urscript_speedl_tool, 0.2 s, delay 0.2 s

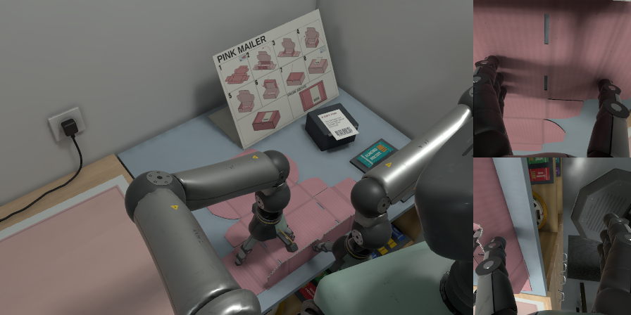R 246 1013 551, -10 99 14, 59 17 -79, 126, tips 0 -75 145, 23 74 147, 0 74 147, -23 74 147. L 72 1040 640, -4 100 7, -82 1 -58, 126, tips 0 75 145, 23 -75 147, 0 -73 146, -23 -74 147. Base. Camera 1059, 0 74 67, 100 0 0

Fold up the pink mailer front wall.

speedl(in_tool([0.038, -0.057, 0.012, -0.26, 0.01, 0.00]), a=5) # right
rq_move(0) # right
set_thumb([0.000, 0.000, 0.000]) # right
set_index([0.000, 0.000, 0.000]) # right
set_middle([0.000, 0.000, 0.000]) # right
set_ring([0.000, 0.000, 0.000]) # right
speedl(in_tool([0.000, 0.000, 0.000, 0.00, 0.00, 0.00]), a=5) # left
rq_move(0) # left
set_thumb([0.000, 0.000, 0.000]) # left
set_index([0.000, 0.000, 0.000]) # left
set_middle([0.000, 0.000, 0.000]) # left
set_ring([0.000, 0.000, 0.000]) # left
set_base([0.000, 0.000, 0.00])
